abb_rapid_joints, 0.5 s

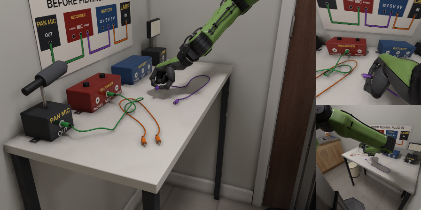R joints -35 60 112 -57 130, 370 -472 33, 45 11 -89, 25 -97 1, 0, tips 18 37 106, 18 59 107, 7 45 63, -10 43 56. Torso joints 786. Base. Camera 902 366 419, -49 -77 -41, -84 54 -2
MoveAbsJ [-34.9,59.9,112.2,-57.3,129.7], vmax, fine, tool0;
g_MoveTo 0.2;
Set_thumb [17.8,36.7,105.6];
Set_index [18.3,59.0,107.1];
Set_middle [6.7,44.8,62.8];
Set_ring [-10.0,42.8,55.9];
Set_torso [786.0];
Set_base [0.0,0.0,0.0];

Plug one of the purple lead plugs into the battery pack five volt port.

MoveAbsJ [-14.7,46.1,103.5,-87.1,133.2], vmax, fine, tool0;
g_MoveTo 0.5;
Set_thumb [18.1,45.0,101.5];
Set_index [19.5,51.7,103.1];
Set_middle [6.1,44.6,63.3];
Set_ring [-9.9,42.1,56.6];
